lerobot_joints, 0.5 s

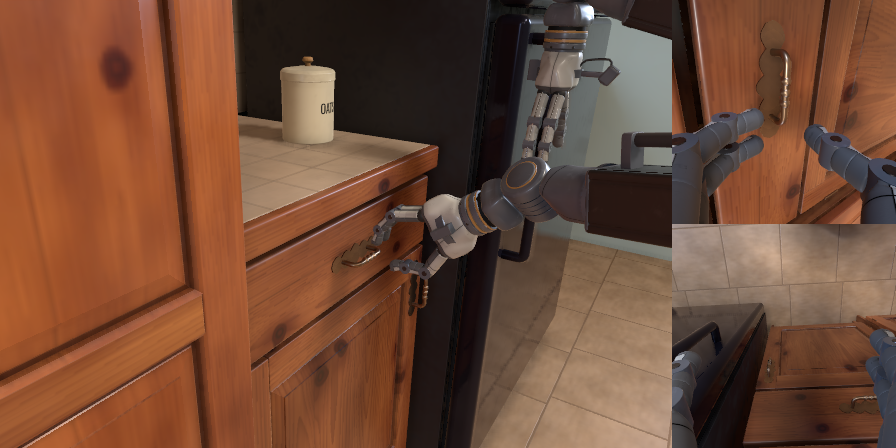R joints 14 104 160 0 -104 -104, 596 -305 237, 0 0 -100, 0 100 0, 126, tips 0 -75 146, 12 74 147, -12 74 147. L joints -28 79 166 -43 -35 55, 760 -99 84, 82 0 -57, -57 -1 -82, 31, tips 0 24 145, 12 -23 146, -12 -23 146. Torso joints 554. Camera 408 579 426, 52 -77 -37, -82 -57 2
{"right_j1.pos": 13.9, "right_j2.pos": 104.4, "right_j3.pos": 160.4, "right_j4.pos": 0.0, "right_j5.pos": -104.5, "right_j6.pos": -103.8, "right_grip.pos": 100, "right_thumb_x.pos": 0.0, "right_thumb_y.pos": -74.9, "right_thumb_z.pos": 145.6, "right_index_x.pos": 11.5, "right_index_y.pos": 73.6, "right_index_z.pos": 146.7, "right_middle_x.pos": -11.5, "right_middle_y.pos": 73.6, "right_middle_z.pos": 146.7, "left_j1.pos": -27.9, "left_j2.pos": 78.8, "left_j3.pos": 166.3, "left_j4.pos": -42.9, "left_j5.pos": -34.7, "left_j6.pos": 54.6, "left_grip.pos": 24, "left_thumb_x.pos": 0.0, "left_thumb_y.pos": 24.5, "left_thumb_z.pos": 145.2, "left_index_x.pos": 11.5, "left_index_y.pos": -23.5, "left_index_z.pos": 146.2, "left_middle_x.pos": -11.5, "left_middle_y.pos": -23.5, "left_middle_z.pos": 146.2, "t1.pos": 553.7}

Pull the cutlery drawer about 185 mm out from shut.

{"right_j1.pos": 13.9, "right_j2.pos": 104.4, "right_j3.pos": 160.3, "right_j4.pos": 0.0, "right_j5.pos": -104.5, "right_j6.pos": -103.8, "right_grip.pos": 100, "right_thumb_x.pos": 0.0, "right_thumb_y.pos": -74.9, "right_thumb_z.pos": 145.6, "right_index_x.pos": 11.5, "right_index_y.pos": 73.6, "right_index_z.pos": 146.8, "right_middle_x.pos": -11.5, "right_middle_y.pos": 73.6, "right_middle_z.pos": 146.8, "left_j1.pos": -27.3, "left_j2.pos": 76.9, "left_j3.pos": 220.1, "left_j4.pos": -44.4, "left_j5.pos": -32.9, "left_j6.pos": 56.2, "left_grip.pos": 16, "left_thumb_x.pos": 0.0, "left_thumb_y.pos": 18.7, "left_thumb_z.pos": 144.2, "left_index_x.pos": 11.5, "left_index_y.pos": -17.9, "left_index_z.pos": 145.7, "left_middle_x.pos": -11.5, "left_middle_y.pos": -17.9, "left_middle_z.pos": 145.7, "t1.pos": 553.7}
